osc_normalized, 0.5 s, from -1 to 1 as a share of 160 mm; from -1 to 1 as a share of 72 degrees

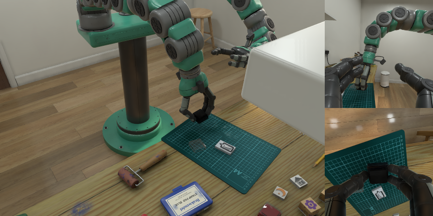R 874 -171 65, 13 21 -97, -3 98 21, 34, tips 0 -27 145, 12 24 147, -12 23 146. L 785 -13 187, 14 -96 26, -99 -15 0, 60, tips 0 39 145, 12 -38 146, -12 -37 146. Camera 1386 -609 579, -69 41 -60, 51 86 -1

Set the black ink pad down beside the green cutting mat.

[0.076, -0.016, -0.215, -0.107, 0.001, 0.012, 0.70, 0.000, 0.000, 0.000, 0.000, 0.000, 0.000, 0.000, 0.000, 0.000, 0.000, 0.000, 0.000, 0.000, 0.000, 0.000, 0.04, 0.000, 0.000, 0.000, 0.000, 0.000, 0.000, 0.000, 0.000, 0.000]
